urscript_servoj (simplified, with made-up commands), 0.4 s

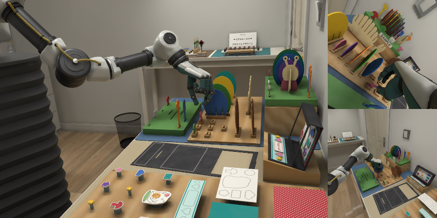R joints 19 33 73 -6 -78 50, 450 -588 78, -16 -13 -98, 49 -87 4, 13, tips 15 33 124, 23 60 126, 6 60 125, -10 41 66, -21 39 59. Torso joints 456. Base. Camera -284 -1228 383, 63 71 -31, 73 -68 -9
servoj([0.3360, 0.5752, 1.2674, -0.1127, -1.3605, 0.8732])
rq_move(221)
set_thumb([0.015, 0.033, 0.124])
set_index([0.023, 0.060, 0.126])
set_middle([0.006, 0.060, 0.125])
set_ring([-0.010, 0.041, 0.066])
set_little([-0.021, 0.039, 0.059])
set_torso([0.456])
set_base([0.000, 0.000, 0.0000])

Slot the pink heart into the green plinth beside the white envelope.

servoj([0.3309, 0.5656, 1.2473, -0.1271, -1.3334, 0.8832])
set_thumb([0.014, 0.032, 0.124])
set_little([-0.021, 0.039, 0.060])
set_base([0.000, 0.000, 0.0002])
